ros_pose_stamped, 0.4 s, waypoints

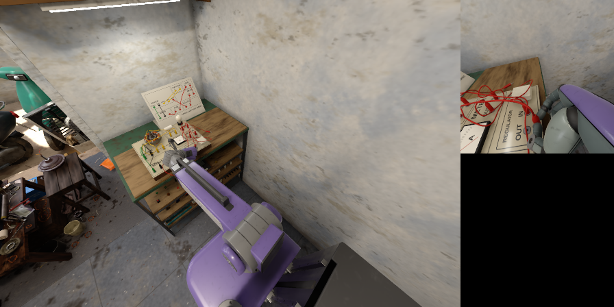R 662 -117 955, 73 -15 -67, -34 -93 -16, 0, tips 17 38 103, 19 59 104, 7 32 69, -8 28 64, -17 31 56. Base. Head -42 50. Camera 13 119 1673, 48 -43 -76, -67 -74 0
pose: {position: {x: 0.6615, y: -0.1170, z: 0.9549}, orientation: {x: -0.893, y: 0.191, z: -0.407, w: 0.000}}
gripper: {position: 0.0000}
thumb: {thumb_x: 0.0170, thumb_y: 0.0380, thumb_z: 0.1029}
index: {index_x: 0.0192, index_y: 0.0591, index_z: 0.1043}
middle: {middle_x: 0.0068, middle_y: 0.0324, middle_z: 0.0695}
ring: {ring_x: -0.0076, ring_y: 0.0284, ring_z: 0.0637}
little: {little_x: -0.0172, little_y: 0.0308, little_z: 0.0562}
base: {forward: 0.0000, left: 0.0000, turn_left: 0.000}
head: {pan: -0.734, tilt: 0.866}

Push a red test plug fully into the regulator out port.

pose: {position: {x: 0.6782, y: -0.1288, z: 0.9365}, orientation: {x: -0.885, y: 0.190, z: -0.424, w: -0.006}}
thumb: {thumb_x: 0.0181, thumb_y: 0.0447, thumb_z: 0.0984}
index: {index_x: 0.0200, index_y: 0.0550, index_z: 0.1026}
middle: {middle_x: 0.0068, middle_y: 0.0326, middle_z: 0.0692}
ring: {ring_x: -0.0078, ring_y: 0.0285, ring_z: 0.0631}
little: {little_x: -0.0166, little_y: 0.0309, little_z: 0.0572}
